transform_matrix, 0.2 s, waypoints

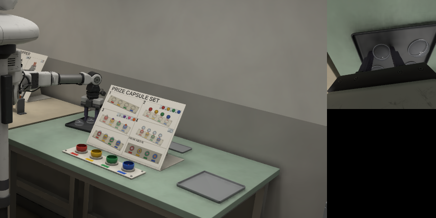R 880 128 879, -1 0 -100, 28 -96 -1, 48. Base. Camera -867 -1486 1610, 80 53 -26, 57 -81 10
matrix: 0.960 0.278 -0.008 0.880 0.278 -0.960 0.005 0.128 -0.007 -0.007 -1.000 0.879; gripper: 0.048
base: 0.000 0.000 0.000

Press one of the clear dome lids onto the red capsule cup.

matrix: 0.960 0.278 -0.008 0.880 0.278 -0.960 0.004 0.128 -0.006 -0.006 -1.000 0.879; gripper: 0.038
